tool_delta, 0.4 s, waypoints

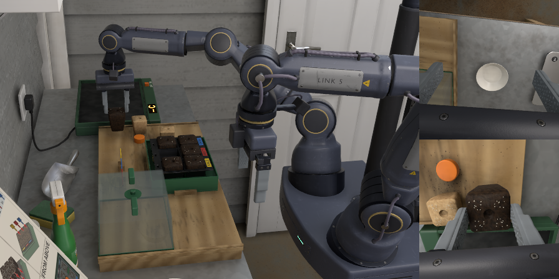R -262 686 1446, 0 100 0, -97 0 -24, 51. L 100 534 834, 0 100 0, 20 0 -98, 110. Camera 822, 2 48 88, 100 -4 0

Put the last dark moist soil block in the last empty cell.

R627433447500500502494 L501501500500500500500
